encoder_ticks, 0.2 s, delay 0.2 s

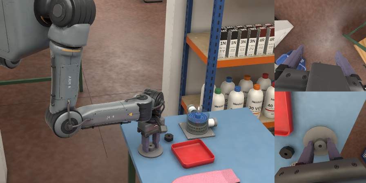R joints -14 -4 22 102 -29 -87 -68, 325 -333 20, 0 0 -100, -96 27 0, 39. L joints 15 3 5 84 8 -99 -14, 515 312 110, 0 0 -100, 0 -100 0, 94. Torso joints 618. Base. Camera -739 -1063 975, 70 53 -49, 61 -79 2
1890,2004,2295,3208,1722,1056,1279,39,2217,2079,2108,3004,2140,920,1892,94,618,0,0,2048

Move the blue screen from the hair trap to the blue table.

1893,1987,2309,3234,1713,1031,1270,47,2218,2079,2108,3004,2140,920,1892,94,618,0,0,2048
